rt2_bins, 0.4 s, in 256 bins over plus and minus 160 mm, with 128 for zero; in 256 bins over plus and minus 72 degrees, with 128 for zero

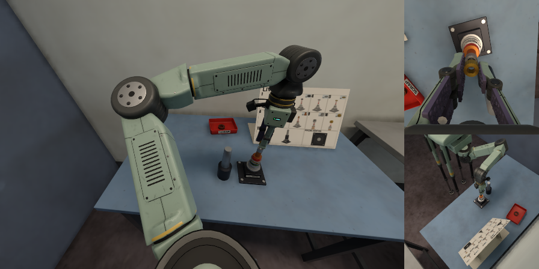R 596 -178 1000, 0 0 -100, -97 25 0, 19. Base. Camera 240 7 1329, 75 7 -66, 9 -100 0

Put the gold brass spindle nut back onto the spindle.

0 128 128 121 128 128 128 255 128 128 128
